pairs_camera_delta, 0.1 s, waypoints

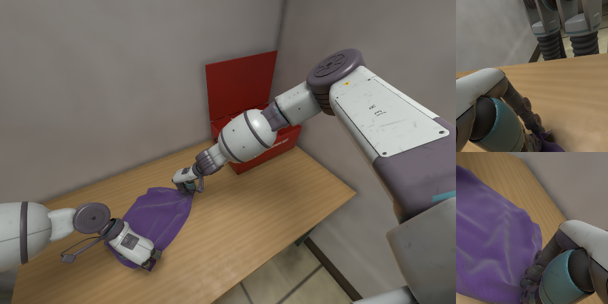R -186 180 805, -1 70 72, -96 -21 19, 0, tips 23 46 154, 32 62 155, 6 61 153. L -279 376 611, 1 70 71, -95 -21 21, 0, tips 19 -47 153, 33 -60 154, 4 -60 154. Base. Head -12 45. Camera 1544, 0 -71 -71

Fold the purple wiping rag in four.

R: position x=-5 y=-29 z=-24 rotation rx=-0.2 ry=-0.8 rz=+0.3 thumb thumb_x=+2 thumb_y=+32 thumb_z=-13 index index_x=-4 index_y=-21 index_z=-10 middle middle_x=+0 middle_y=-7 middle_z=-4 | L: position x=+0 y=-30 z=-24 rotation rx=-0.6 ry=+0.5 rz=-0.3 thumb thumb_x=+5 thumb_y=-31 thumb_z=-13 index index_x=-5 index_y=+16 index_z=-8 middle middle_x=+2 middle_y=+9 middle_z=-5 | base forward=+0 left=+0 turn_left=+0.0
